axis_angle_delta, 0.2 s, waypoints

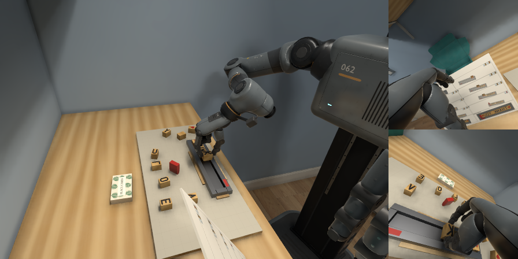R 451 -230 67, 0 0 -100, 88 -48 0, 14, tips 17 25 123, 25 65 125, 6 44 63, -13 42 57. L 559 211 340, 0 0 -100, -100 0 0, 96, tips 17 13 122, 29 -106 123, 6 -107 125, -18 -107 121. Base. Camera 794 233 509, -45 -72 -53, -86 51 4

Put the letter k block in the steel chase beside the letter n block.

right position: 0.0 0.0 0.0; rotation: -0.63 0.48 0.61 0.3; gripper: 0.0; thumb: 0.1 1.1 -0.2; index: -0.1 -1.0 -0.2; middle: 0.0 0.0 0.0; ring: 0.0 -0.1 0.0
left position: 0.0 -0.1 0.1
base: 0.0 0.0 0.0
